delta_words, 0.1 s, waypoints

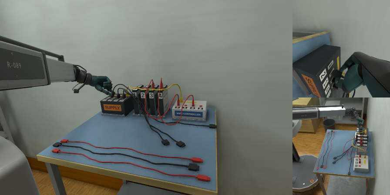R -223 269 949, 74 62 -26, 31 3 95, 3, tips 15 31 122, 15 65 123, 7 33 70, -8 29 64, -18 31 56. Base. Camera 386, -3 31 95, 100 9 0

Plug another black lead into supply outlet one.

R right 3 down 2 cw 1 close 3t501511497i501492499m500500500r500500500l501500500 B500500500
